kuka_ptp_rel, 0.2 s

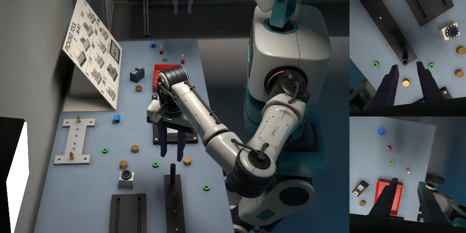R joints 120 67 -93 102 108 -112 -63, 400 -360 232, 0 0 -100, -98 -20 0, 42. L joints 105 75 -89 126 102 -99 -50, 344 312 126, 0 -1 -100, 98 -21 0, 38. Torso joints 329. Base. Camera 236 1133 981, 9 -75 -65, -99 -14 2

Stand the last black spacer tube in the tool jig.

R: PTP_REL {A1 0.02, A2 -0.01, A3 0.01, A4 0.03, A5 0.02, A6 -0.01, A7 0.05}
L: PTP_REL {A1 -0.57, A2 1.40, A3 -0.21, A4 0.37, A5 -0.74, A6 0.33, A7 -1.12}
